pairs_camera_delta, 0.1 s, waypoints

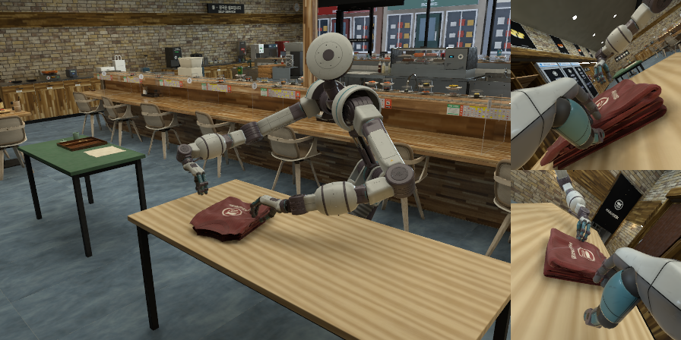R -290 115 2327, 19 98 3, 44 -6 -89, 60, tips 22 17 153, 30 98 154, 6 98 154. L 17 224 2079, -48 69 54, 71 67 -22, 19, tips 21 -38 153, 30 -79 155, 6 -77 155. Base. Camera 909, -4 -95 -30

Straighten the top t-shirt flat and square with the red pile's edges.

R: position x=+0 y=+0 z=+0 rotation rx=+0.1 ry=+0.8 rz=+0.3 grip=-1 thumb thumb_x=+0 thumb_y=+0 thumb_z=+0 index index_x=+0 index_y=+0 index_z=+0 middle middle_x=+0 middle_y=+0 middle_z=+0 | L: position x=-2 y=+1 z=+2 rotation rx=+0.0 ry=+0.0 rz=+0.1 grip=-8 thumb thumb_x=+0 thumb_y=-4 thumb_z=+0 index index_x=+0 index_y=+6 index_z=+0 middle middle_x=+0 middle_y=+4 middle_z=+0 | base forward=+0 left=+1 turn_left=+0.0
